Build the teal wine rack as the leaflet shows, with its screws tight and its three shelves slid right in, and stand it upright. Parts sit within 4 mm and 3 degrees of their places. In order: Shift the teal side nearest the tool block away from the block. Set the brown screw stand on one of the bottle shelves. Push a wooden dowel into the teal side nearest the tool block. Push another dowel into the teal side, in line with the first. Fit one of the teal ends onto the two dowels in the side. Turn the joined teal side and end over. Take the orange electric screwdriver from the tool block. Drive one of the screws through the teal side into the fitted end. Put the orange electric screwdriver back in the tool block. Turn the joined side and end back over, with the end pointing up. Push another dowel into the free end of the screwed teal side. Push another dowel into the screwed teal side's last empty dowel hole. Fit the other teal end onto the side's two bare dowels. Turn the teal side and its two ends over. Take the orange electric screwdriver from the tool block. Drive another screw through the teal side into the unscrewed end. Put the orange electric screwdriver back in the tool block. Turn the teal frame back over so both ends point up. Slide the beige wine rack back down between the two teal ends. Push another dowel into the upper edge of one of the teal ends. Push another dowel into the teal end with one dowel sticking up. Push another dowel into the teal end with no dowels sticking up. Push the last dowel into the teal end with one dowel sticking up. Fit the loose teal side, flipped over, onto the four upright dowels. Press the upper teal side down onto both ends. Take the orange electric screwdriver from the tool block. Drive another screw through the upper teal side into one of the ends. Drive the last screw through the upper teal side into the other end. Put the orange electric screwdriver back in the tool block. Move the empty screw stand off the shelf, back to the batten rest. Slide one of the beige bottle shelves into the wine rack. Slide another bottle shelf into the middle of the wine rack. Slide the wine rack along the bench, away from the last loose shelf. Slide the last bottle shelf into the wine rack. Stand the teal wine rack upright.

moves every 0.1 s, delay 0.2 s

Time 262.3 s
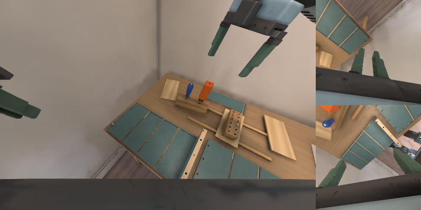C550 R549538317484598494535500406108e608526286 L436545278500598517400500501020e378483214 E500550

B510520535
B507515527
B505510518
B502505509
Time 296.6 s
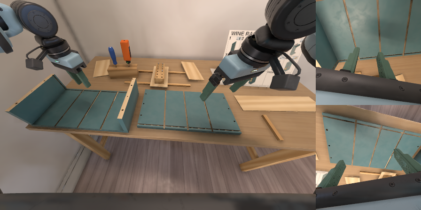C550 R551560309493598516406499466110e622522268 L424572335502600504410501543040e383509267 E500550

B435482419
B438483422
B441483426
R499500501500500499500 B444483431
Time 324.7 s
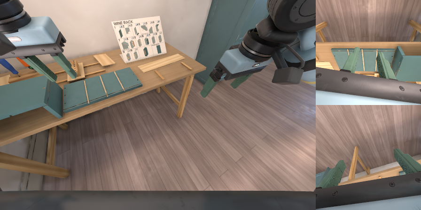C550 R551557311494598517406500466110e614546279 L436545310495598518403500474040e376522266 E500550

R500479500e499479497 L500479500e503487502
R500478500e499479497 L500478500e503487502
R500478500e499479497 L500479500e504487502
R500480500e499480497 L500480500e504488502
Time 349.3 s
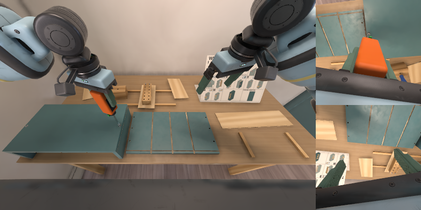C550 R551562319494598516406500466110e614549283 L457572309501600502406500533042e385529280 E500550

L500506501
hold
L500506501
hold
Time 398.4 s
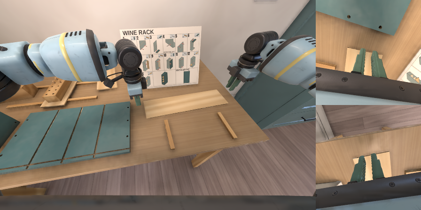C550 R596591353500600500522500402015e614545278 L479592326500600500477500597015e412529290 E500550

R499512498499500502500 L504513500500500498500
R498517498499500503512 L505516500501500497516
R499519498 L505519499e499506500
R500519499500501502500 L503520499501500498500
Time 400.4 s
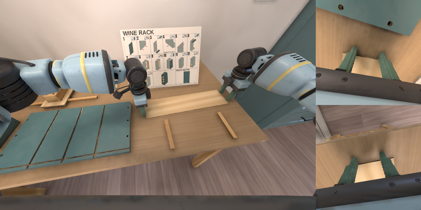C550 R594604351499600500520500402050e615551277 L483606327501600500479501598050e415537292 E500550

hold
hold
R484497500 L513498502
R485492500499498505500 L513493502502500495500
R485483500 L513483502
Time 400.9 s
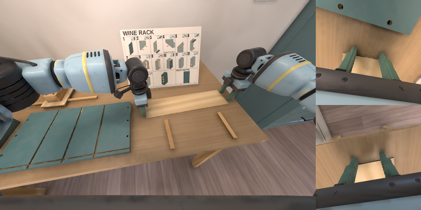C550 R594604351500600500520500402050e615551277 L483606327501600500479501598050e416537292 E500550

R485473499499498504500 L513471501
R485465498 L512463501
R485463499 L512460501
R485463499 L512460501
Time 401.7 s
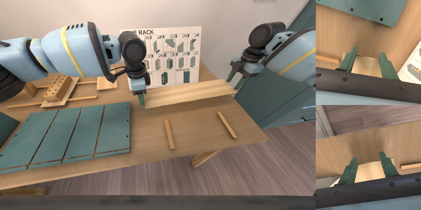C550 R595581351500600500520500402050e614541278 L483583327502600500480500598050e414527290 E500550

R486494499
L512496500
hold
hold
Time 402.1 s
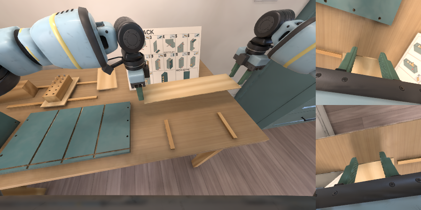C550 R594577351500600500521500402050e613540279 L483579327502600500479501598050e414525290 E500550

hold
R486496499 L512495501
R486491499e494501503 L512490500502500495500e501508502
R485483499500498504500e492499504 L512483500e502511502
R485478499e490494504 L512477501e504507501
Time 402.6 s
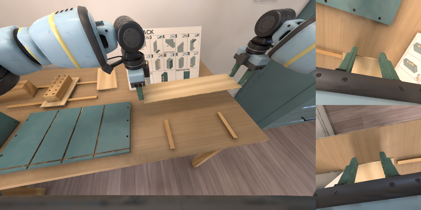C550 R595576351500600500521500402050e613541279 L483578327502600500479500598050e414527291 E500550

R486473499e489489504 L512472501e506501501
R486473500e490486503 L512471501e506496499
R485479499e491487503 L512477500e505494499
R485481499e492487502 L512479500e505493499
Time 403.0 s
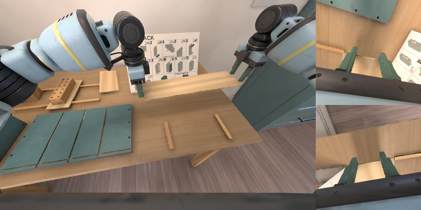C550 R595574353501600500521500402050e610544282 L483576329502600501479500598050e416535293 E500550

R486479500e492485502 L512478501e506492498
R486479500e492485502 L512479501502501495500e506491498
R486480499e492486502 L512479500e506491499
R486482499e492487501 L512480500e506492499
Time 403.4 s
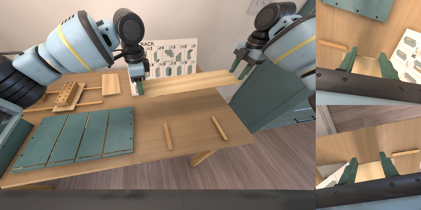C550 R594573356501600500521500402050e608545284 L483576332502600501479500598050e417539294 E500550

R486482500e491485501 L512481500e506491498
R486481500e491484501 L512480501e507490498
R486481499e491485501 L512480500e507491498
R485484499e490487501 L512483500e507493497
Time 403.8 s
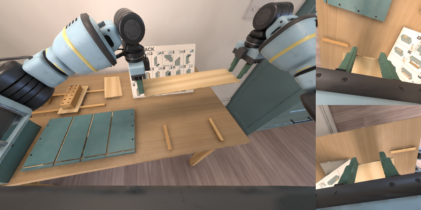C550 R595574358501600501521500402050e606546287 L484576334502600501479499598050e419543296 E500550

R486486499e489487500 L512485500e508495496
Re489490500 L512491500e509499496
R486500500 L512498500500501495500e508505498
Le506506501
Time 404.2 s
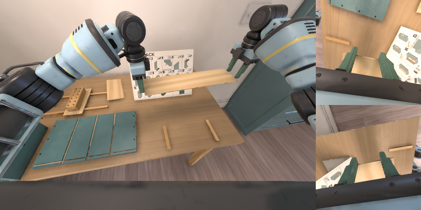C550 R595577362501600501521500402050e603550290 L483580338502600501479499598050e421549298 E500550

hold
hold
L512496500
hold
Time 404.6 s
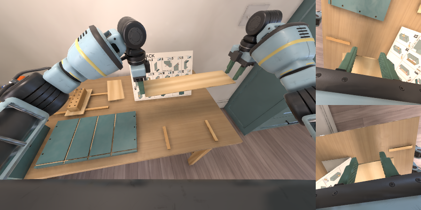C550 R594579362501600500521500402050e602550290 L483581338502600500479500598050e421551298 E500550

hold
R486498499499498504500
R486498499 B501502502
B501505505
B502509508
B502513511
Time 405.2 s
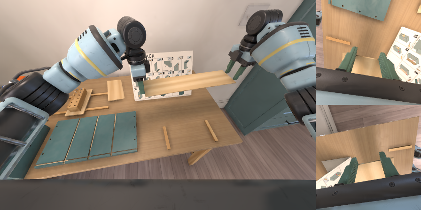C550 R594579362501600500521499402050e601550290 L483581338502600500479501598050e420551298 E500550

B503517515
B504521518
B504524521
B505526523
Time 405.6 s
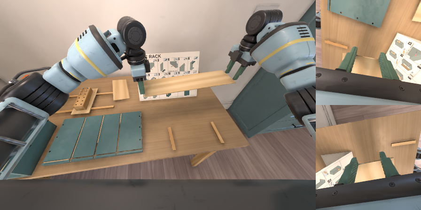C550 R594579362501600500521499402050e600550291 L483581338502600500479501598050e419551298 E500550

B505529526
B505532528
B505534529
B506535531
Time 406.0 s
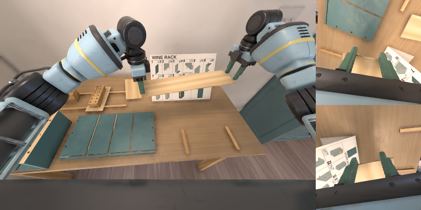C550 R594579362501600500521499402050e602550290 L483581338502600500479501598050e421551298 E500550

B506537533
B507538534
B507539534
B506539534
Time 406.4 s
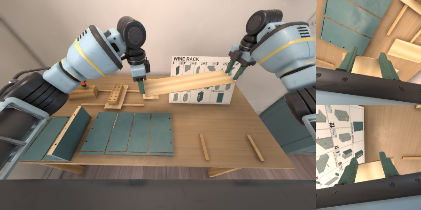C550 R594579362501600499521499402050e599550292 L483581338502600500479501598050e418551297 E500550

B506540534
B506539534
B506538534
B506537533
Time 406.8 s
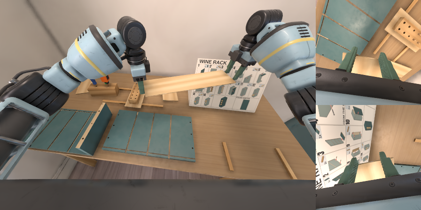C550 R594579362501600500521499402050e599550292 L483581338502600500479501598050e418551297 E500550

B506536532
B506534530
B506532528
B505529525
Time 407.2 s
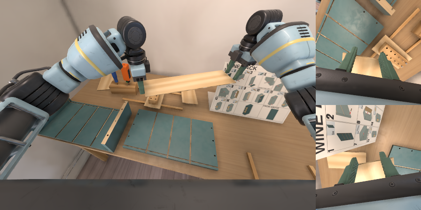C550 R595579362501600499521499402050e600550291 L483581338502600500479501598050e418551297 E500550

B505527523
B504524521
B504520519
B503517515
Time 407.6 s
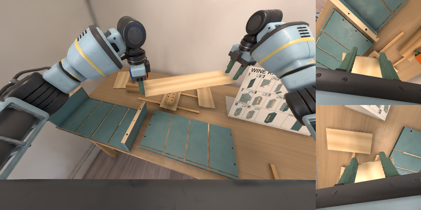C550 R595578362501600500521499402050e600550291 L483581338502600500479501598050e419551297 E500550

B502514512
B502510509
B501506506
hold
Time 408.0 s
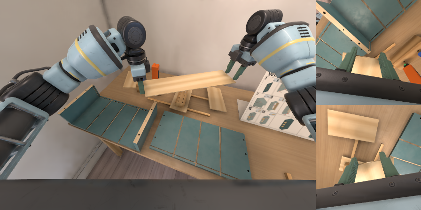C550 R595578362501600499521499402050e602550290 L483581338502600500479501598050e421551298 E500550

hold
hold
hold
hold
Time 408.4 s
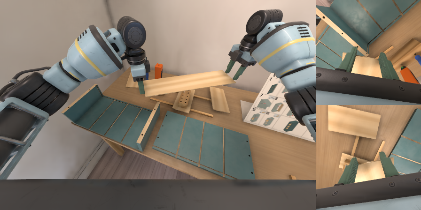C550 R594578362501600500521499402050e602550290 L483581338502600500479501598050e421551298 E500550

hold
hold
R481499498499499504500 L506497501e497496500
R473499496500500505500 L498497503502503496500e488490498
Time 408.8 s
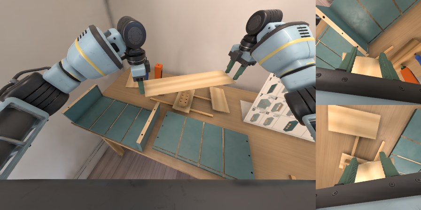C550 R595578362501600500521499402050e602550290 L483581338502600500479501598050e421551298 E500550

R462498493500502505500e500502500 L485497506502504496500e478485496
R453499489499503504500e501499500 L476497507501505495500e473489493
R447499487499504504500e499498501 L470496508501506495500e473495491
R445499487500504505500e497497502 L468497508501507496500e474499490
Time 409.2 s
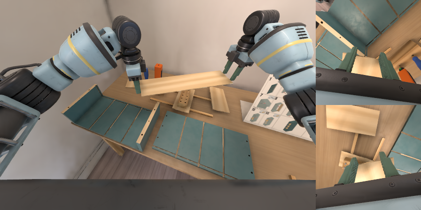C550 R589579360500600500518500402050e603551289 L477581339502600500482500598050e415547297 E500550

R444498487500504505500e495494503 L468497508501507496500
R444499487500504505500e493491505 L468498508500507496500
R443499487500504505500e491491505 L468498508500507496500
R443498487500504505500e489489506 L468497508501507496500
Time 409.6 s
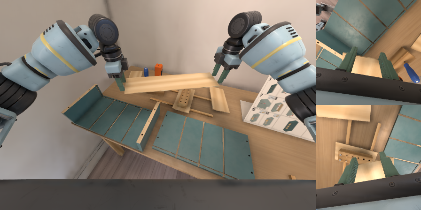C550 R570579355501600500509500400050e603548290 L457580343502600500491500600050e401545291 E500550

R443498486500505505500e486490507 L469497508501507496500
R444499486500505505500e483496508 L470497508500508496500
R444498487501505505500 L470497508500508496500
R444498487501505505500e478497509 L471499508500508497500
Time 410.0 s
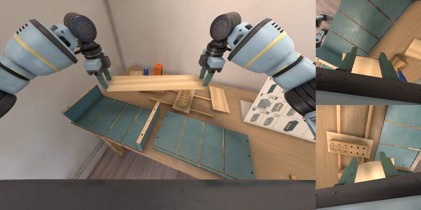C550 R552579349500600499501499400050e598544292 L438580347502600500499500600050e392544286 E500550

R444497487501505505500e476492509 L471498508500508497500
R444498487501505505500e475494508 L472498507500508496500
R444499487501505505500e473499508 L472498507500508496500
R444498487501505505500e470500508 L473497508500508496500
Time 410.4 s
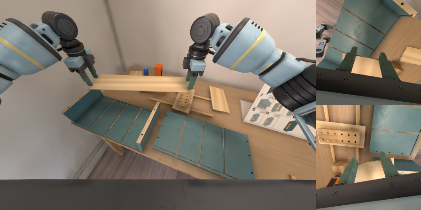C550 R534579344500600500493500400050e589542296 L420579351501600500507500600050e387544283 E500550

R444498488501506505500e468500507 L473498508499508496500
R443497488501506505500e468499505 L474498508499508496500
R444498488502506506500 L475499507500508497500
R446500489502506506500 L477501507500508497500
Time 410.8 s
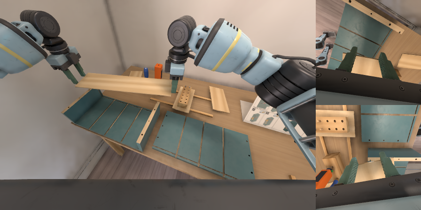C550 R515580339500600499485499401050e577542299 L403579355501600499515500599050e386542282 E500550

R453508491502505505500 L484508506499507496500
R463519494501504505500 L493519504499506496500
R475530498 L504531502499505496500
R483538500 L511539501
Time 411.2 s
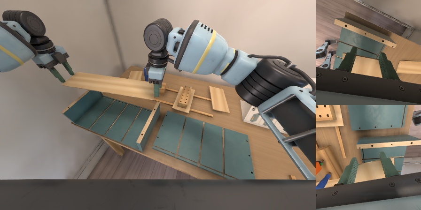C550 R499583334500600500479500402050e566544300 L388582358501600500521500598050e386542282 E500550

R487540500 L514542500
R488538501e501519498 L515540500
R488528501 L515531500
R488516501 L515520499
